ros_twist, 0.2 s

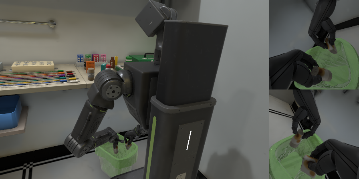R 394 -45 319, 7 5 -100, 84 54 8, 4, tips 13 31 103, 20 47 105, 6 47 104, -9 36 47, -18 35 43. L 395 49 320, 7 -5 -100, -83 55 -8, 16, tips 13 -24 105, 20 -53 105, 5 -52 105, -8 -34 54, -17 -33 49. Base. Camera -524 409 1107, 83 -43 -35, -43 -90 7

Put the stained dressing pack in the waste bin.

right_twist: {linear: {x: 0.157, y: 0.004, z: -0.030}, angular: {x: 0.00, y: 0.00, z: 0.00}}
right_gripper: {position: 0.000}
right_thumb: {thumb_x: 0.000, thumb_y: 0.000, thumb_z: 0.000}
right_index: {index_x: 0.000, index_y: 0.000, index_z: 0.000}
right_middle: {middle_x: 0.000, middle_y: 0.000, middle_z: 0.000}
right_ring: {ring_x: 0.000, ring_y: 0.000, ring_z: 0.000}
right_little: {little_x: 0.000, little_y: 0.000, little_z: 0.000}
left_twist: {linear: {x: 0.157, y: 0.004, z: -0.031}, angular: {x: 0.00, y: 0.01, z: 0.02}}
left_gripper: {position: 0.015}
left_thumb: {thumb_x: 0.000, thumb_y: 0.000, thumb_z: 0.000}
left_index: {index_x: 0.000, index_y: 0.000, index_z: 0.000}
left_middle: {middle_x: 0.000, middle_y: 0.000, middle_z: 0.000}
left_ring: {ring_x: 0.000, ring_y: 0.000, ring_z: 0.000}
left_little: {little_x: 0.000, little_y: 0.000, little_z: 0.000}
cmd_vel: {linear: {x: 0.000, y: 0.000}, angular: {z: 0.00}}
